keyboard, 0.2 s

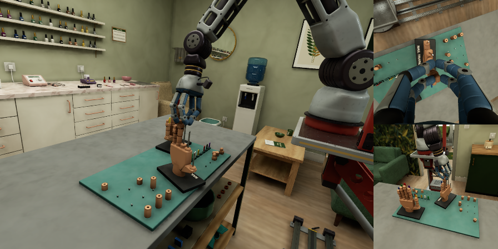R 10 185 641, -9 96 -27, -76 -24 -60, 0, tips 18 -7 146, 18 6 146, -18 15 147, -18 -9 143. Camera 412, 3 30 95, 100 -9 0

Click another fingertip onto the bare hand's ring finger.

> f5 s1
